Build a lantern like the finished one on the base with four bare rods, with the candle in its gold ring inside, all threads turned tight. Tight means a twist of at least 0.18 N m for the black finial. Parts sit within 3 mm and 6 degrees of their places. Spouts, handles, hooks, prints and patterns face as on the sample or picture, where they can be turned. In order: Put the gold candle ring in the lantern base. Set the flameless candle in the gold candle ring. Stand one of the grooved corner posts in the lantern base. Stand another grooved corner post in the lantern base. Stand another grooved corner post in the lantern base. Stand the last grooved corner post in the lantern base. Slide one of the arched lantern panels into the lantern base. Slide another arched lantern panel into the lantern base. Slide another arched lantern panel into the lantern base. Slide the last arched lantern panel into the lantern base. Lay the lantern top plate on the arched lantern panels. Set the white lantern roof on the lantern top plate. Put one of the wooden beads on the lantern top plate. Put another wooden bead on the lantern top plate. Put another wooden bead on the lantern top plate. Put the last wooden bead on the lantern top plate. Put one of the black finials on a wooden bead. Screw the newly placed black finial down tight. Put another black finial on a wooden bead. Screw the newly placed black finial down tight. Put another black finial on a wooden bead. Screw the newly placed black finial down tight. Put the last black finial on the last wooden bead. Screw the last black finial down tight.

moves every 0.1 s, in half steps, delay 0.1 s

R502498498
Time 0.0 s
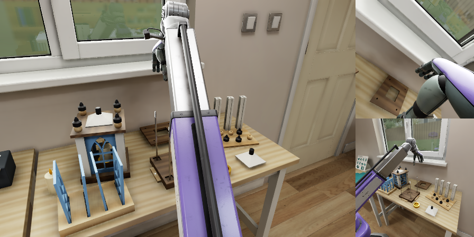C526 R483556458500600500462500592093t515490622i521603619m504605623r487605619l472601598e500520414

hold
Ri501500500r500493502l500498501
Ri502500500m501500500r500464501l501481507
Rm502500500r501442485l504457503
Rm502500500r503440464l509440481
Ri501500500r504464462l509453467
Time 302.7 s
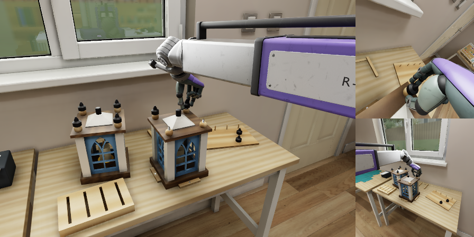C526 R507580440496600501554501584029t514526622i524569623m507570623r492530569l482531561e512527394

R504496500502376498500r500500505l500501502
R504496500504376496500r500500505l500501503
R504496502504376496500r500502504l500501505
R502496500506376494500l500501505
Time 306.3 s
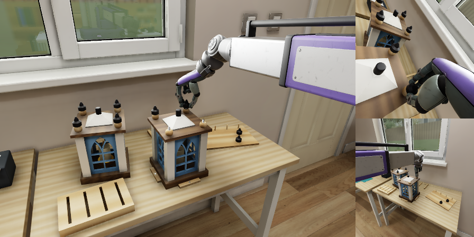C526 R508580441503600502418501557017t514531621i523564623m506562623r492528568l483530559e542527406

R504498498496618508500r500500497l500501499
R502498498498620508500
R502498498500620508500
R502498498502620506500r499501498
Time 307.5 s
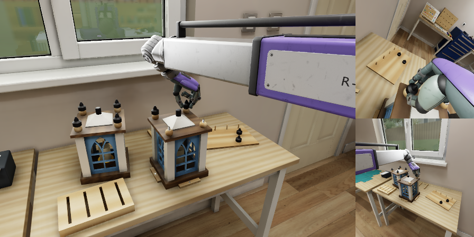C526 R508580441499600508600501499017t514531621i523563623m506562623r492529565l483531557e495528412

R502496500494576500500
R502496500
hold
hold
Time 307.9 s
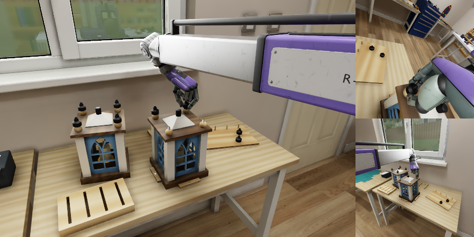C526 R508580441502600506594500467017t513531621i523563623m506562623r492529565l483531557e494528422

Rt503513496i499492499m500494498
R502496500500498500500t501504499i500497500m500498499r500500499
R502496500500494500500t500499500i500501500m500501500r500500499
R502498500500488500500r499500500
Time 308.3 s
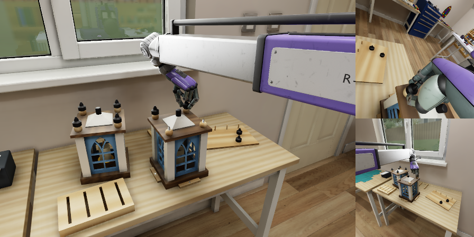C526 R508580441502600506595500468019t513530622i524564623m506563623r492529565l483531557e494528422

R502498498502470500500i500501500m500501500r499500500
R504498498504450500500t500499500i500501500r500500499
R504498498504418500500t500497500i500505500m500503500r500500499
R504498498504392500500t500495500i500508500m500504500
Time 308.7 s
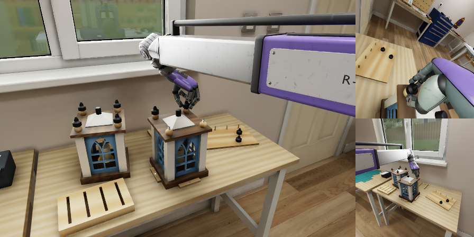C526 R508580441500600507600500501023t513528622i524567623m506566623r492529565l483531557e495528413

R504496498502376500500t500497500i500502499m500504499
R506496498502370500500t501499500m500503500r500500503l500499504
R506496498500370500500i500498500r500501507l500500504
R504496498500372498500r500501505l500501507
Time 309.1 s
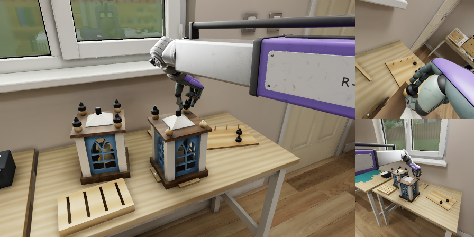C526 R508580441495600504564500577029t514525622i524569623m506570623r492529569l483531560e510528395

R502496500500372496500t501500500i500501500r500501503l500500505
R502498500500374494500r500502507l500501505
R502498500500376494500l499501504
R502498500502378494500r500501503l500502504
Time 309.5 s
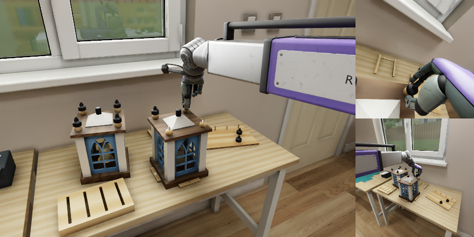C526 R508580440499600499484501599030t515525622i524570623m506570623r492531576l482532566e529527392

R502496500506376494500r500500502l500501505
R502496500506378496500
R502498500506376496500l500500501
R502498500506374498500l500500501
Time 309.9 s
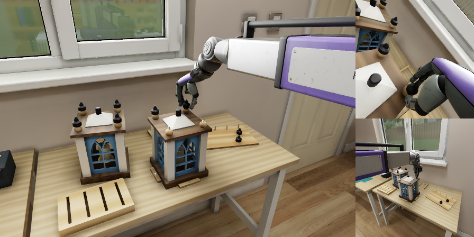C526 R508580440504600504416501554030t515525622i524570623m506570623r492531578l482533570e541527404

R502496500506372502500
R504496498504370502500
R504496500500370502500
R504496500498370502500
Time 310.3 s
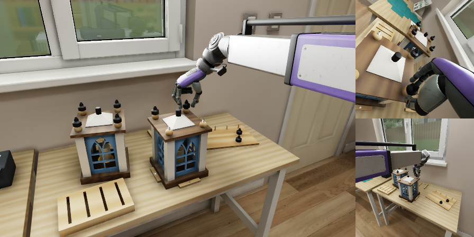C526 R508580441498600510405501470030t515525622i524570623m506570623r492531579l482532570e543527424

R502496502496372500500
R502496502494374498500
R502496502494410498500
R502496500496458498500
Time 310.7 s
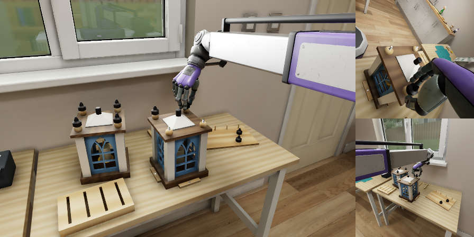C526 R508580441493600504454500411030t515525622i524570623m506570623r492531579l482532570e530527442

hold
hold
R502498500498500500500
hold
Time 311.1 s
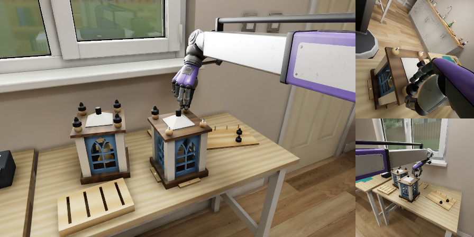C526 R508580441493600503459500409030t515525622i524570623m506570623r492531579l482532570e529527443

hold
R502498498t500502500i500499500m500496499
Rt500504500i500497500m500494499
R502498498500502500500t500504500m500495500
Rt500504500i500497500m500496500
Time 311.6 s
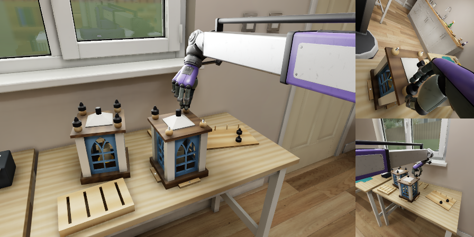C526 R508580441493600503459500409024t515528622i524568623m506565622r492531579l482532570e529528443

R502498500500504500500t500499500i500497500m500496500
R502498500500510500500i500497500m501500500
R502498498500522500500i500497500m500501500
R502498498502538502500i500496500
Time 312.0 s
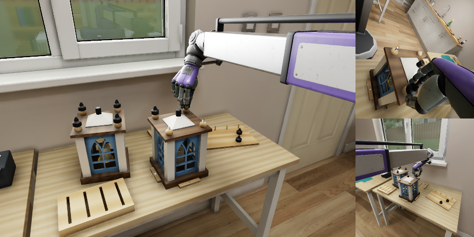C526 R508580441494600503454500411023t515527622i524565623m506565623r492531579l482532570e530528442

R502498498502564502500t500503500i500499500m500497499
R502498498502588502500t501510498i499497499m500493498r500499497l501499498
R502498498502606502500t502516495i499493498m500490497r500499496l501499496
R502498498502614500500t502516494i499492497m499490496r500499496l502499496
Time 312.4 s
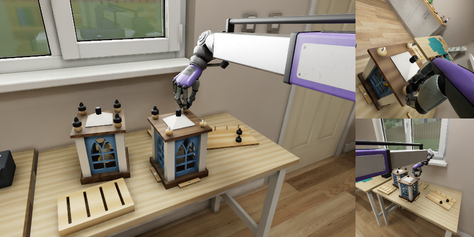C526 R508580441496600506418500442019t515530622i524564623m506564623r492531577l482532569e540528431

R502496498500618500500t502516494i498490498m499489496r500499496l502499496
R500496498498620500500r500499496l501499496
R500496498496620502500t502515495i498490498r500499496l501499496
R502496498496620504500m500491497r500499496l501499496
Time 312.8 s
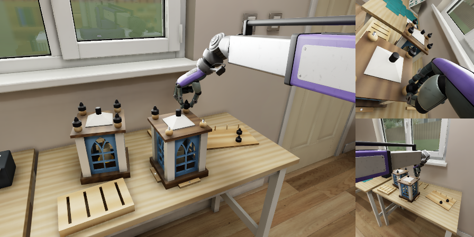C526 R508580441502600505402501519017t515531621i524564623m505562623r492529573l484530563e543527411

R502498500496620504500r500499496l501500497
R502498500496620506500r500499496l500500498
R502498498496618508500r500499496l500500498
R504498498498618508500
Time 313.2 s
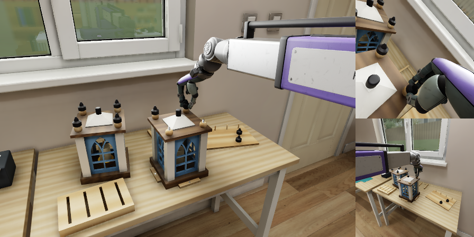C526 R508580441500600500446501584017t515531621i524563623m505562623r492528569l484530559e535527396

R504498498500620508500r500500497l500501499
R502498498502622506500
R502498498502622506500
R502496498504622504500r500501498l500501499
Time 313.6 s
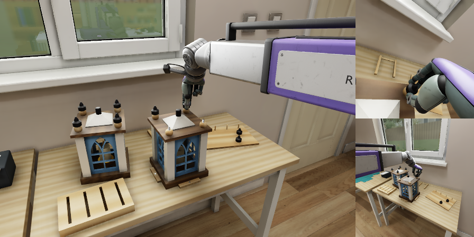C526 R508580441494600500514501599017t515531621i524563623m505562623r492528566l483531558e524528391

R502496498504622502500
R500496498502620500500
R500498498500620498500t502516494r499500498
R500496500496620498500
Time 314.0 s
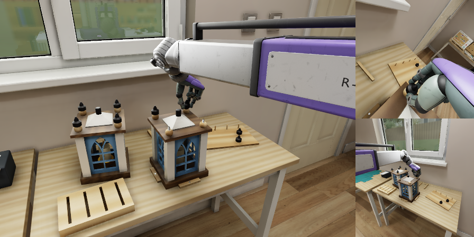C526 R508580441495600508587501548017t515531621i524563623m505562623r492529565l483531556e501528402

R500496500494620498500
R500496500494612498500
R500496500494576498500
R502496500496534498500
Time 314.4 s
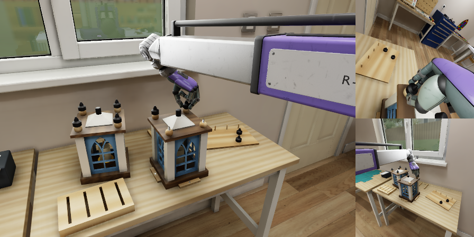C526 R508580441502600507596500474017t514531621i524563623m505562623r492528564l483532556e494528422

hold
Rt502513496i498493498m501493497
Rt501511497i499494499m501494498
Rt501506499i499497500m500497499r500500499
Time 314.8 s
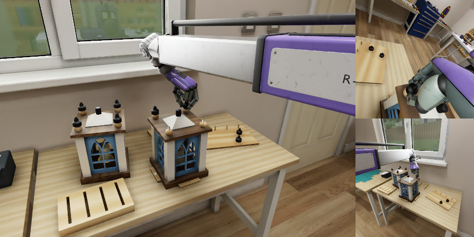C526 R508580441503600506594499467017t514530622i524563623m506562623r492528564l483532556e493528423

Rt500501500i500499500m499500500r501500500
R502496500500496502500t500500499i500501500m499500500r499500500
R502498500500492500500m500501500r499500500
R502498498502478500500t500500499i500501500
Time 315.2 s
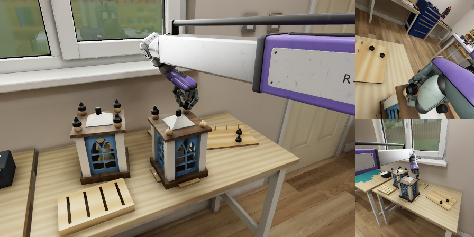C526 R508580441502600506595500469020t514529621i524565623m505563623r491528565l483531556e494528422

R502498498502462500500t500499500i500501500m500502500l500500501
R504498498504434500500t500495500i500507500m500505499r500500501l500500502
R506498500504404500500i500505499m501507499r500501506l500500507
R506496498504382502500t501497501l500500505
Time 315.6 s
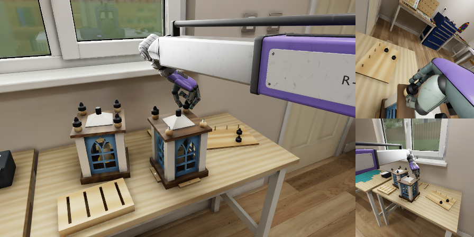C526 R508580441499600507599500510029t514525621i524570623m505569623r491529567l482531559e496528410

R504496498502372502500t501500501m501502500l500500506
R504496498500372500500r500501503
R504496500500370498500m500499500r500501503l500500506
R504496500500370496500i499500501r500501503l500500505
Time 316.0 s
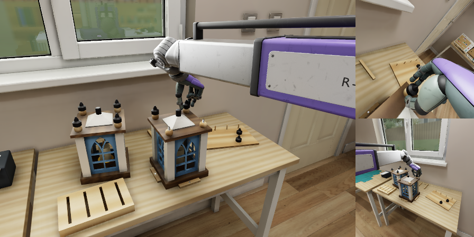C526 R508580441495600504565501576031t515525622i524570622m506571623r491530573l482531564e508528396

R502498498500372494500r500501503l500501506
R502498500500374494500r500501503l500501502
R502498500502374494500i500499500l500501502
R504496500504376494500r500500501l500501502
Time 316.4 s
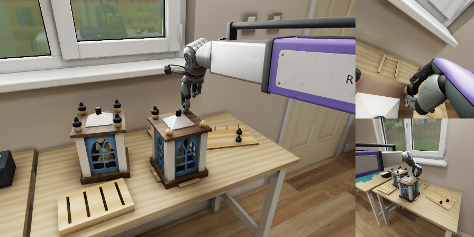C526 R507580441500600499473501596030t515525622i523570623m506570623r492531577l482532569e531527393

R504496500506378494500
R502496500506378496500
R502498500506374498500
R502498498506372500500
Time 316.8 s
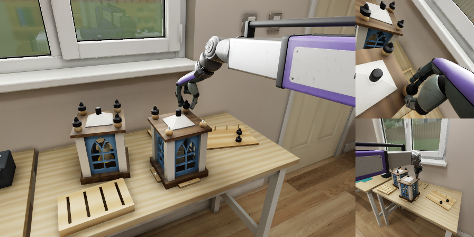C526 R508580441504600505411501545030t515525622i523570623m506570623r492531578l482532570e542527406

R502496498506370502500
R504496500502372502500
R504496500500372502500
R504498502498370502500
